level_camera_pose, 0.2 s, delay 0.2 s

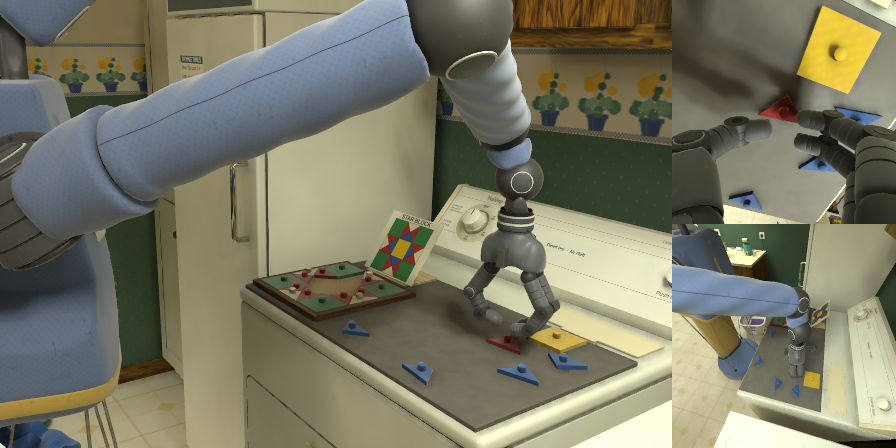R 301 476 1123, 0 100 0, 78 0 -63, 25, tips 0 -25 158, 15 23 160, -15 23 160. Base. Camera 523, 0 25 97, 100 -1 0
R575619531500600500578500437025t500500500i500500500m500500500 B500500500

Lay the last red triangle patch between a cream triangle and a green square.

R575624531500600500578500437013t500506500i500495500m500495500
